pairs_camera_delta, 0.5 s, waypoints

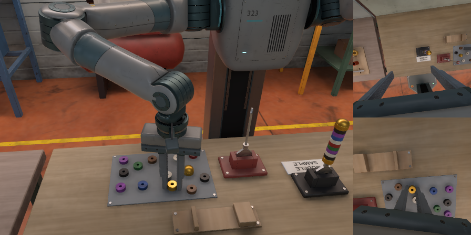R -11 163 732, 0 82 58, -99 -8 10, 24. L 458 -140 606, 0 82 57, -99 7 -10, 128. Camera 1333, 0 -82 -57

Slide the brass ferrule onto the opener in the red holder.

R: position x=+115 y=-157 z=-51 rotation rx=-0.1 ry=+0.0 rz=+0.0 grip=-4 | L: position x=+0 y=+0 z=+0 rotation rx=-0.1 ry=+0.0 rz=+0.0
